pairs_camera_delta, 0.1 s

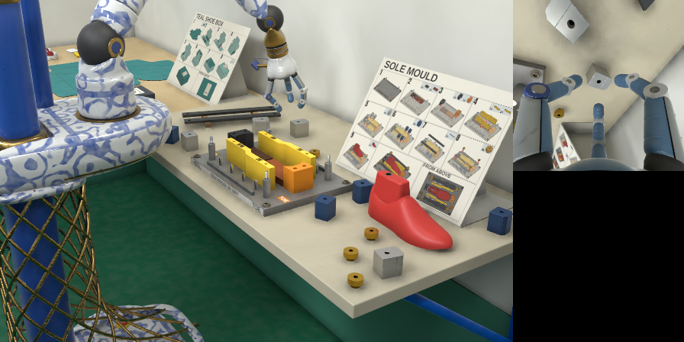R 96 -196 1876, 24 85 47, 89 -39 25, 54, tips 0 -35 146, 30 17 147, -30 18 147. Base. Camera 1487, -1 -92 -40

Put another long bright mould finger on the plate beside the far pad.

position x=+19 y=+12 z=+0 rotation rx=+0.0 ry=-2.3 rz=-1.0 grip=+1 thumb thumb_x=+0 thumb_y=+0 thumb_z=+0 index index_x=+0 index_y=+0 index_z=+0 middle middle_x=+0 middle_y=+0 middle_z=+0 | base forward=+0 left=+0 turn_left=+0.0
